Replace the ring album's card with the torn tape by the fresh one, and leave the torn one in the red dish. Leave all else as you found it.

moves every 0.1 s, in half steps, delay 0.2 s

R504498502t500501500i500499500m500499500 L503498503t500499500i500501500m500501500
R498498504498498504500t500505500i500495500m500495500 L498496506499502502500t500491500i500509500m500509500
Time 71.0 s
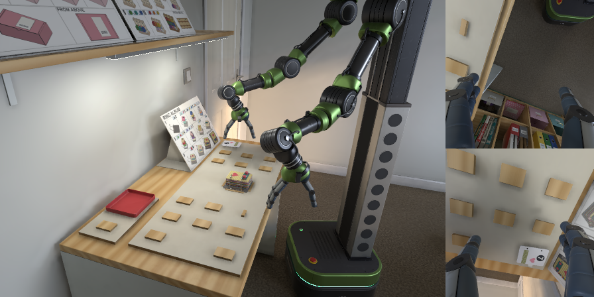C524 R524642614500600500400500499126t500425646i512574647m488574647e584559642 L560642461500600500600500501126t500575645i512426647m488426647e607570518

R492496508495494507500 L491496511499506502500t500488500i500512500m500512500
R479494513489488515500t500504500i500496500m500496500 L477492523498514504500t500489500i500511500m500511500
R465492520483480525500t500504500i500496500m500496500 L461490535499522506500t500489500i500511500m500511500
R446490529475472537500t500504501i500497501m500497501 L440488553498532510500t500489500i500511500m500511500
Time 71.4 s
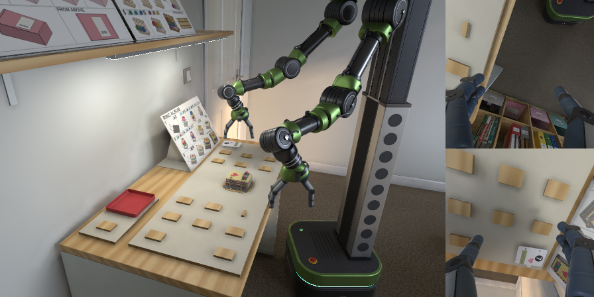C524 R523642614498600499400498497122t500430646i512569647m488569647e584559642 L559642462499600500600501499112t500565646i512436647m488436647e607570518

R431488538467464547500t500516503i500489502m500489502 L422486569498540514500t500489500i500511500m500511500
R431484549465456550500t500504501i500497501m500497501 L406482588497552516500t500489500i500511500m500511500
R440478559467448551500t500512501i500491501m500491501 L390478603498560521500t500489500i500511500m500511500
R464470574472438549500t500493497i500504498m500504498 L386474618498568521500t500489500i500511500m500511500
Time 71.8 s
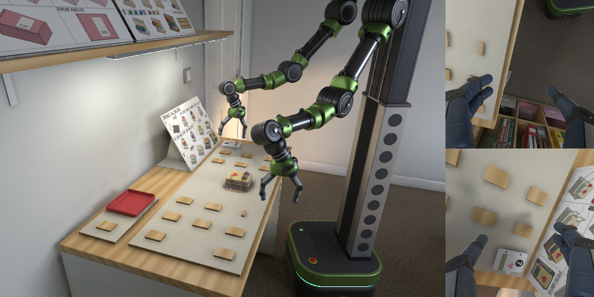C524 R511640618477595479406473481102t500441648i512561648m488561648e590567650 L546640472493600500597507477082t500550646i512451647m488451647e605572525

R489460587478430545500i500505498m500505498 L391474632500570520500t500489500i500511500m500511500
R518452604488422543500t500491498 L405472644501570513500t500489500i500512500m500512500
R544446615495416541500 L418470654503568508500t500488500i500512500m500512500
R568444625503412538500 L434468663503566503500t500488500i500512500m500512500
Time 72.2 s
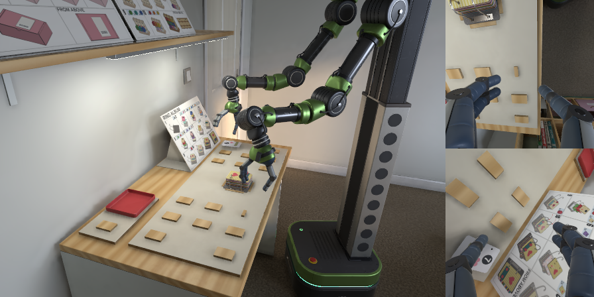C524 R507634631467583455428447455111t500435645i512564647m488564647e599575659 L528636492483599504580516443055t500537646i512464647m488464647e603574535

R584442632510410537500 L449468670504564502500t500495499i500504499m500504499
R598442636519410537500 L460468672504564500500t500485495i500512497m500512497
R607444636526412535500 L470468675504564500500t500496499i500503499m500503499
R614444634534416532500 L481466675503564499500t500487496i500510498m500510498
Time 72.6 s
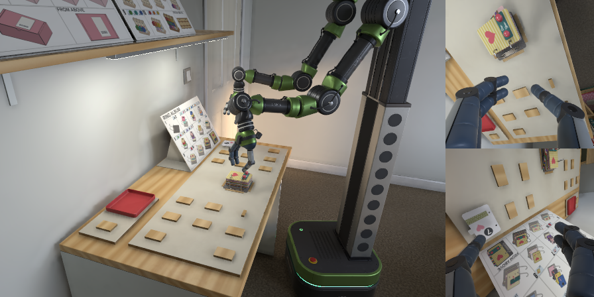C524 R518625651475578443471437428114t500434645i512565647m488565647e613582667 L517631519485598511554518418032t500524645i512475646m488475646e601575545

R618446631541422526500 L494466676503566499500t500504502i500498501m500498501
R619446628546428520500 L505466676503566497500t500494499i500506499m500506499
R623446625547432516500 L513466676503566497500t500506503i500497502m500497502
R625444619550438511500 L522466675501568498500
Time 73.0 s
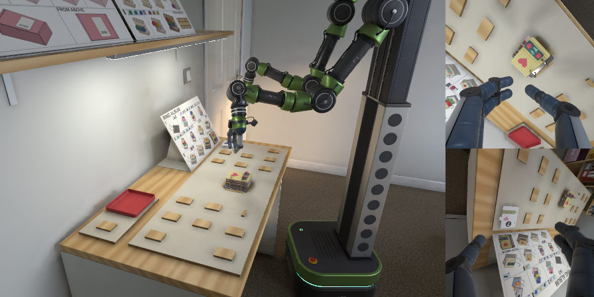C524 R536616674485586450517453413114t500434645i512565647m488565647e628587670 L515626547491598517521518404022t500519644i512480645m488480645e602577555

R627442616553442503500 L532464673499568497500
R622442607553450499500 L544464671498570499500
R614442595550456495500 L552464668498570499500t500501500
R599450580544464495500 L561464666497570501500
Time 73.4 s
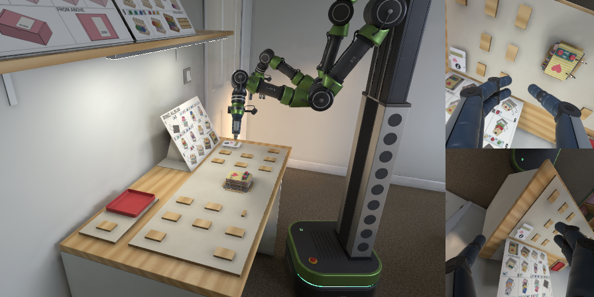C524 R556607694494596473548479415114t500434645i512565647m488565647e641589669 L519620576499598518484517403027t500523646i512478647m488478647e605578565

R582458564537470494500 L567462662497572501500
R562468548530478496500 L578462658497574503500
R544476534521484496500 L584462654496576505500
R529484519 L593460649496576505500
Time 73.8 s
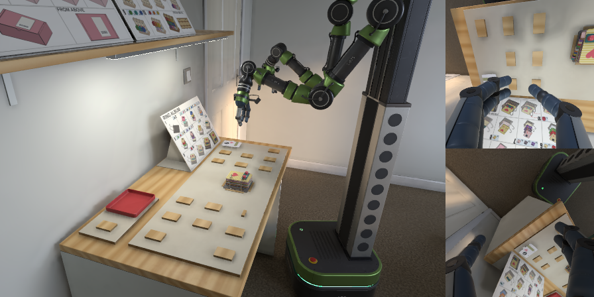C524 R570600706499600494563496422114t500434645i512565647m488565647e649590666 L528615603505599514447515417028t500523646i512478647m488478647e611579574

R516490509507496499500 L600458646495578507500
L608456638494578508500
L616458631493578510500
L615458617493572510500
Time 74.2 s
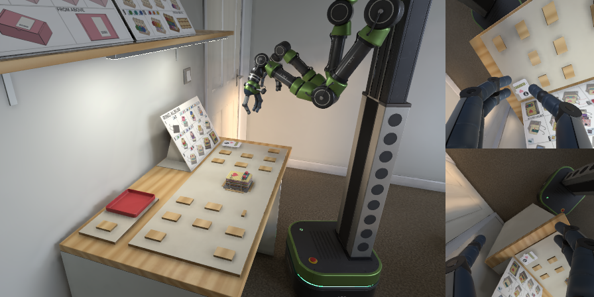C524 R574598709500600500566500424114t500434645i512565647m488565647e651590665 L544608627507599508416510447028t500523646i512478647m488478647e618580581

L609462601494566508500
L594466584496558509500
L580472567497548507500
L562478548498536506500
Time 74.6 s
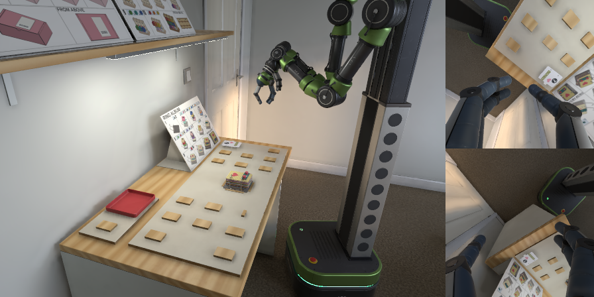C524 R574598709500600500566500424114t500434645i512565647m488565647e651590665 L561602646503600501402503482028t500523646i512478647m488478647e626581586

L544484534498526504500
L528490521
hold
hold
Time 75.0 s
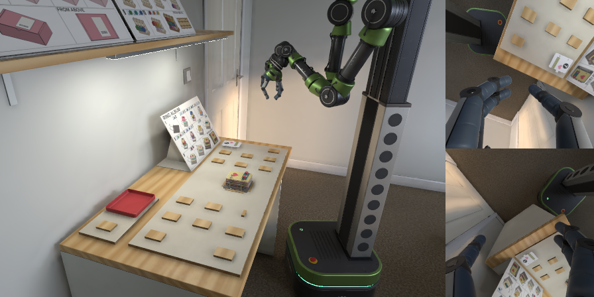C524 R574598709500600500566500424114t500434645i512565647m488565647e651590665 L569599653500600500400500500028t500523646i512478647m488478647e629581588

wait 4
R503498497 L504498495
R504498495
hold
hold
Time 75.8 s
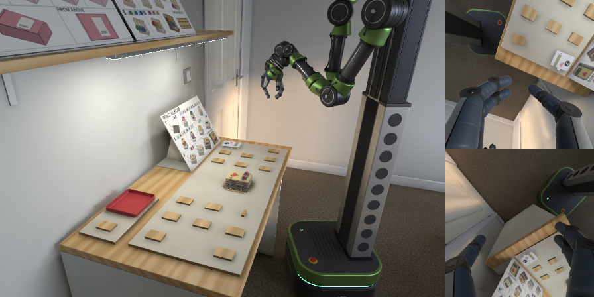C524 R574598709500600500566500424114t500434645i512565647m488565647e651590665 L570599653500600500400500501028t500523646i512478647m488478647e629581588

hold
hold
R503498499 B501502500
B503507499
B506515499
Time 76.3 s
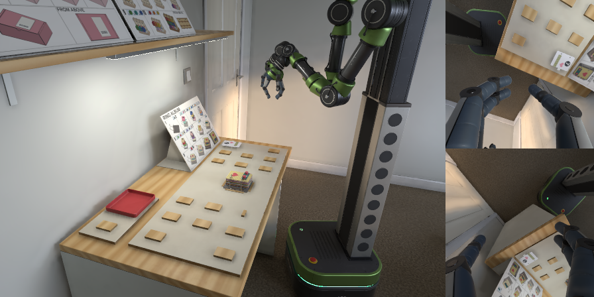C524 R574598709500600500566500424114t500434645i512565647m488565647e651590665 L570599653500600500400500501028t500523646i512478647m488478647e629581588

B510523498
B513531498
B516538497
B518544497
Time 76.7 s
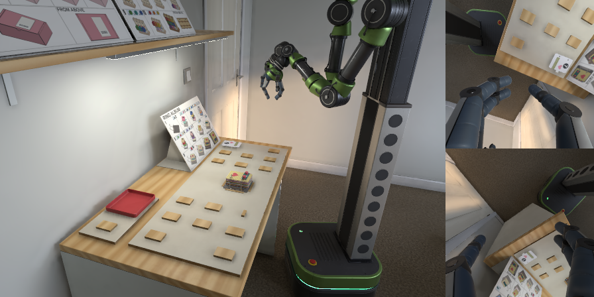C524 R572599705500600500565500424114t500434645i512565647m488565647e649590659 L568599649500600499400500501028t500523646i512478647m488478647e627581582

B521549497
B523554496
B524559495
B526563495
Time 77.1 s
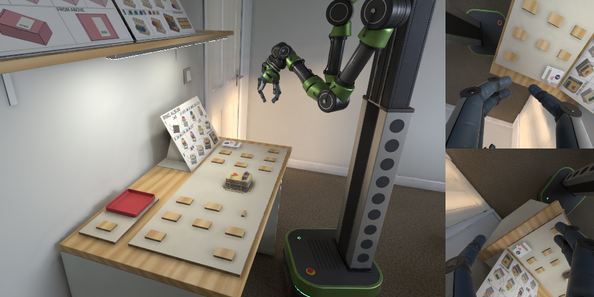C524 R564598684500600500565500424114t500434645i512565647m488565647e640590636 L559599628500600500400500502028t500523646i512478647m488478647e617581559

B527565496
B528567496
B528568495
B529568495
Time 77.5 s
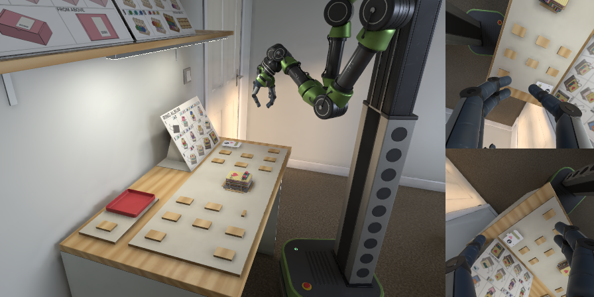C524 R554598659500600500564500423114t500434645i512565647m488565647e629590609 L549599603500600500400500503028t500523646i512478647m488478647e605581533

B528567495
B527565495
B526562495
B525558496
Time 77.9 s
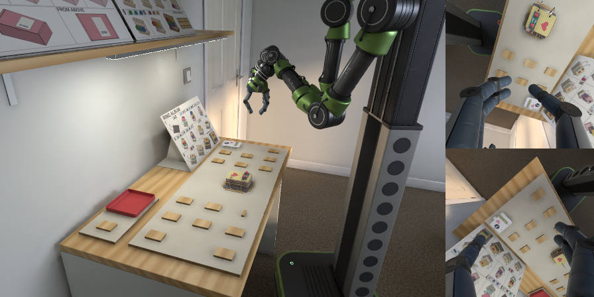C524 R543598632500600500562500422114t500434645i512565647m488565647e617590581 L537599576500600500400500505028t500523646i512478647m488478647e592581505

B523554496
B521549496
B518544497
B516537498
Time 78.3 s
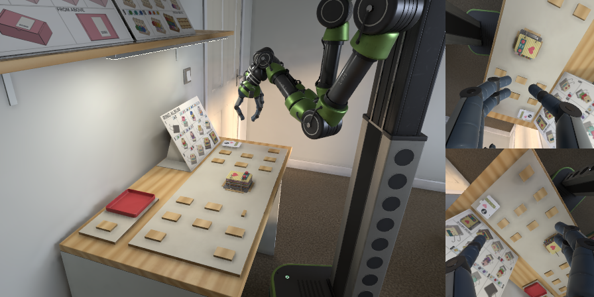C524 R534598609500600500561500421114t500434645i512565647m488565647e607590559 L526599553500600500400500506028t500523646i512478647m488478647e581581483

B513530498
B510523498
B506516499
B503508499
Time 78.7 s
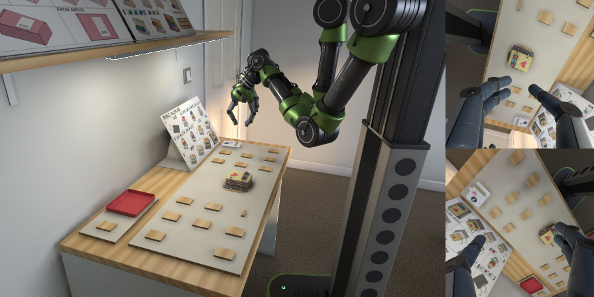C524 R527598595500600500561500421114t500434645i512565647m488565647e602590546 L520599539500600500400500507028t500523646i512478647m488478647e575581470

hold
hold
hold
hold
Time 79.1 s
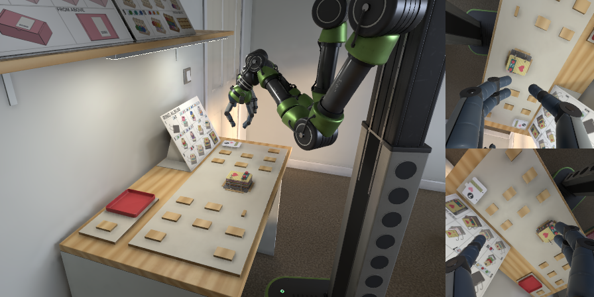C524 R526598592500600500561500420114t500434645i512565647m488565647e601590544 L519599537500600500400500507028t500523646i512478647m488478647e574581468

hold
hold
hold
hold
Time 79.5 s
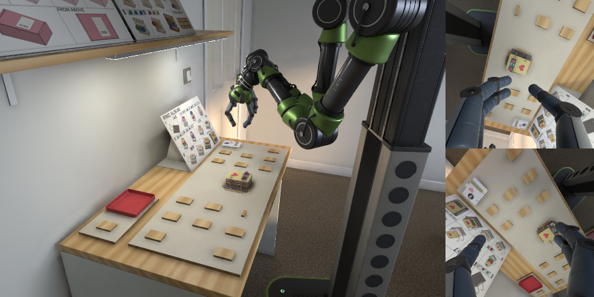C524 R526598593500600500561500420114t500434645i512565647m488565647e601590544 L519599537500600500400500507028t500523646i512478647m488478647e574581468

hold
R503500499 L503500499
R501506496e500508500 L501506496e500508500
R501518496e499520502 L501518496e500520500
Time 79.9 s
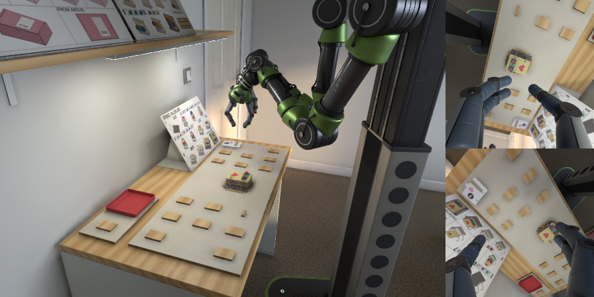C524 R526598593500600500561500420114t500434645i512565647m488565647e601590544 L519599537500600500400500507028t500523646i512478647m488478647e574581468

R501534496e497536501 L501534496e500536500
R503548499e500548500 L501548496e500548500
R503560499e503554497 L503562499e501556498
R503566499e505556498 L503566499e501558496
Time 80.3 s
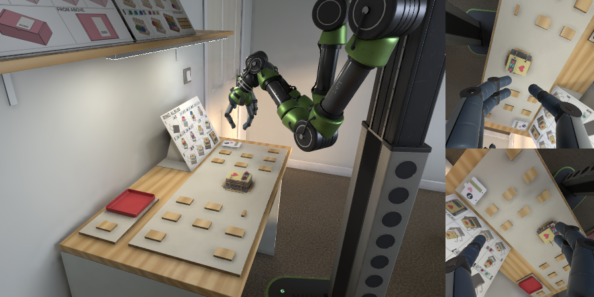C524 R526601593500600500561500420114t500434645i512565647m488565647e601592544 L519601537500600500400500507028t500523646i512478647m488478647e574584468

R503562497e503556497 L503564499e501558498
R501558496e500556500 L503558497e500556500
R501554496e500556500 L501556496e500556500
R501554498e500556500 L501554496e500556500
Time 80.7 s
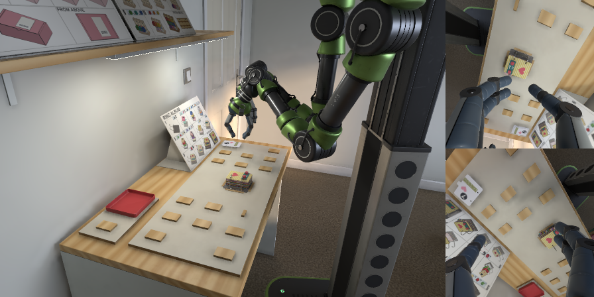C524 R526613593500600500561500420114t500434645i512565647m488565647e602603543 L519613537500600500400500507028t500523646i512478647m488478647e574595468

R501554498e500556500 L501554498e500556500
R503552499e497556501 L503552499e499554502
R503554499e500556500 L503554499e499556502
R503552499e497556501 L503552499e499556502
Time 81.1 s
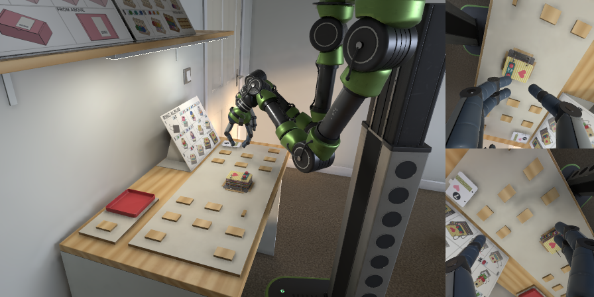C524 R526622593500600500561500420114t500434645i512565647m488565647e602612543 L519622537500600500400500507028t500523646i512478647m488478647e574604468

R501554498e497556501 L501554496e500556500
R501552496e497556501 L501552496e499556502
R501552496e497556501 L501554496e500556500
R503552497e497556501 L503552499e499556502
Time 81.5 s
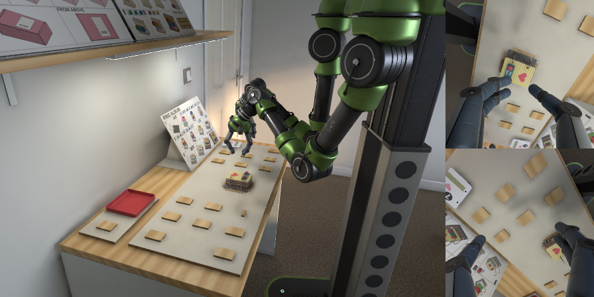C524 R526631593500600500561500420114t500434645i512565647m488565647e602621543 L519631537500600500400500507028t500523646i512478647m488478647e574613468

R503546499e495556502 L503546499e499554504
R503534499e492548504 L503534499e498546506
hold
L501508498
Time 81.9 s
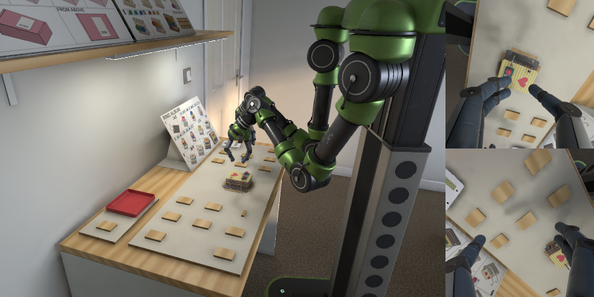C524 R526639593500600500561500420114t500434645i512565647m488565647e601630544 L519640537500600500400500507028t500523646i512478647m488478647e574622468

hold
hold
E493500
E471499
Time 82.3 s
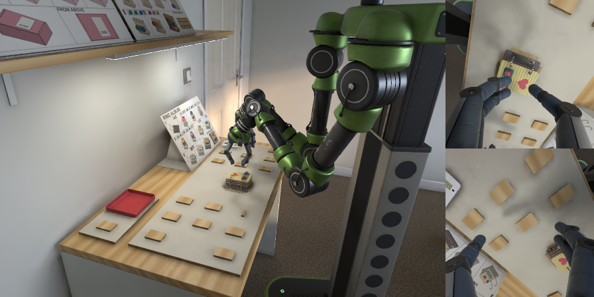C524 R526641593500600500561500420114t500434645i512565647m488565647e601632544 L519641537500600500400500507028t500523646i512478647m488478647e574624468

R501500498 E439499
E408498
E391498
E393498
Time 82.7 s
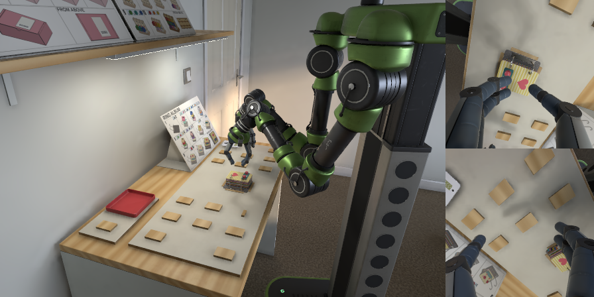C524 R526641593500600500561500420114t500434645i512565647m488565647e601632544 L519641537500600500400500507028t500523646i512478647m488478647e574624468

E417498
E450499
hold
hold
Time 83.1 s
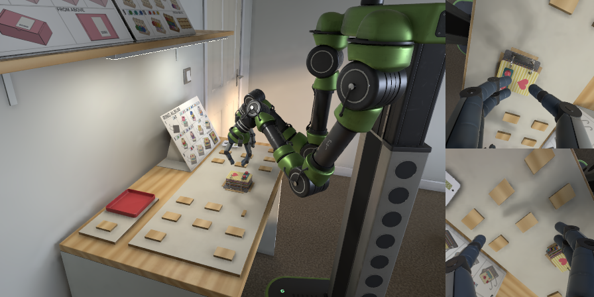C524 R526641593500600500561500420114t500434645i512565647m488565647e601632544 L519641537500600500400500507028t500523646i512478647m488478647e574624468

hold
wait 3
L504508499
L505520503500502500500
L508540506500504500500
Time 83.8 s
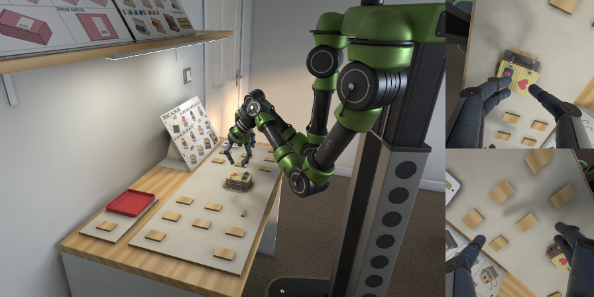C524 R526641593500600500561500420114t500434645i512565647m488565647e601632544 L519641537500600500400500507028t500523646i512478647m488478647e574624468

L510554506
L509558502502504499500
L505550496
L500532485
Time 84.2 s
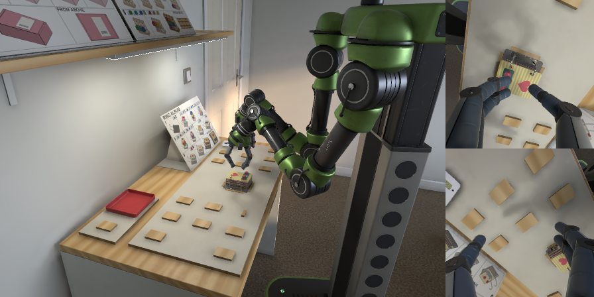C524 R526641593500600500561500420114t500434645i512565647m488565647e601632544 L519648538500600499400500508028t500523646i512478647m488478647e575625466

L494514479
L493500473
L492494471
L491494467
